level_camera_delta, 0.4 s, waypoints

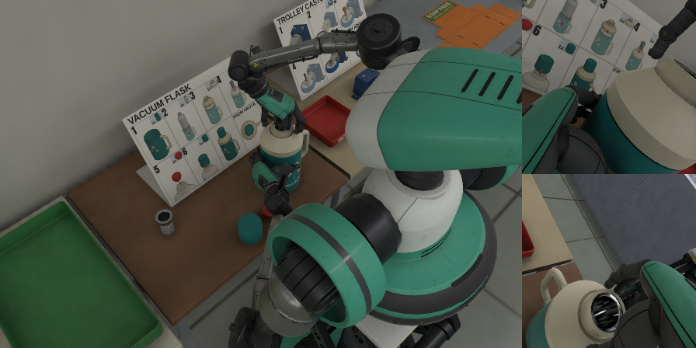R 41 893 877, 0 100 -1, 97 0 -23, 74, tips 15 2 125, 24 91 126, 6 91 125, -10 40 66, -22 39 59. L 32 1009 855, 44 36 82, 88 1 -48, 96, tips 15 14 122, 21 -109 123, 4 -107 125, -12 -104 122, -28 -100 104. Base. Camera 1130, -1 78 62, 100 2 0

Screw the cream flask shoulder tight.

R501500501500395500499i500500500m500500500r500499500l500500500 L500500500500500500496t497473504i499518505m500509500r500505501l500500500 B500500500
